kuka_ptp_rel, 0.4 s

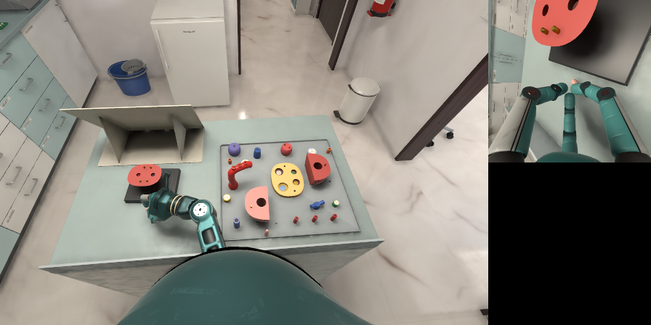R joints -16 1 92 82 -50 97, 461 280 908, 29 65 -70, -29 -64 -71, 6, tips 0 -13 151, 10 6 150, -9 5 150. Torso joints 748. Base. Head -5 54. Camera 102 -6 1632, 58 -5 -81, -9 -100 0

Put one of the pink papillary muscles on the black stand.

PTP_REL {A1 0.61, A2 0.59, A3 0.36, A4 -0.22, A5 -3.47, A6 -2.52}
GRIP(24.0)
SET_thumb({thumb_x 0.0, thumb_y -7.5, thumb_z 1.0})
SET_index({index_x 8.6, index_y 4.8, index_z 2.4})
SET_middle({middle_x -9.0, middle_y 5.0, middle_z 2.4})
